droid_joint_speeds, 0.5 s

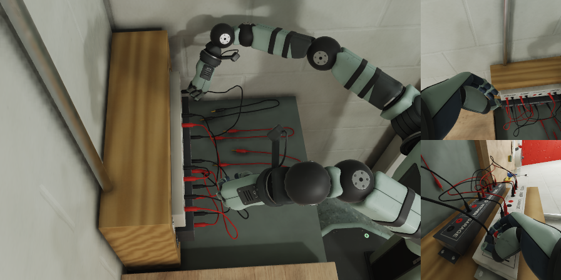R joints 113 39 15 35 -35 -61 -96, 657 -417 274, 54 -11 -83, 12 99 -6, 0, tips 15 32 88, 16 43 90, 6 38 52, -8 36 47. L joints 153 -1 33 48 30 -63 29, 580 25 589, 5 -61 -79, -92 -33 20, 9, tips 13 -29 105, 18 -50 105, 3 -50 105, -10 -51 102. Torso joints 752. Base. Camera 639 381 1363, -2 -50 -87, -100 6 -1

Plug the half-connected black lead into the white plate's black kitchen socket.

[-0.10, -0.03, 0.12, -0.12, 0.08, -0.07, -0.06, 1.00, 0.000, 0.000, 0.000, 0.000, 0.000, 0.000, 0.000, 0.000, 0.000, 0.000, 0.000, 0.000, 0.03, 0.01, 0.01, 0.04, 0.01, 0.02, 0.00, 0.89, 0.000, 0.000, 0.000, 0.000, 0.000, 0.000, 0.000, 0.000, 0.000, 0.000, 0.000, 0.000, 0.000, 0.000, 0.000, 0.000]
